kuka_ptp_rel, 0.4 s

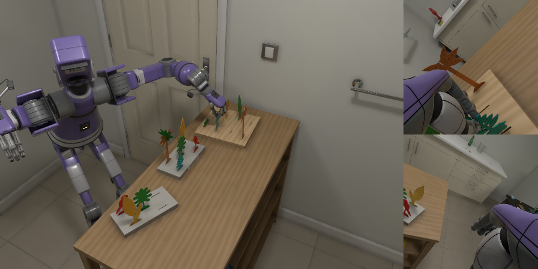R joints 159 77 -70 115 -81 108 -141, 377 -327 357, 0 0 -100, 100 0 0, 96, tips 15 -12 123, 21 106 124, 4 106 125, -13 107 122. L joints 145 103 -101 115 60 -79 35, 408 539 120, -9 18 -98, -90 -44 0, 0, tips 15 -38 125, 21 -53 125, 4 -52 126, -13 -47 122. Torso joints 360. Base. Camera 1410 -376 1042, -62 50 -61, 63 78 0

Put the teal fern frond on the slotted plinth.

R: PTP_REL {A1 -0.03, A2 0.02, A3 -0.02, A4 -0.04, A5 -0.03, A6 -0.04, A7 -0.06}
L: PTP_REL {A1 -0.71, A2 -1.75, A3 0.18, A4 1.78, A5 -0.06, A6 -0.68, A7 2.55}
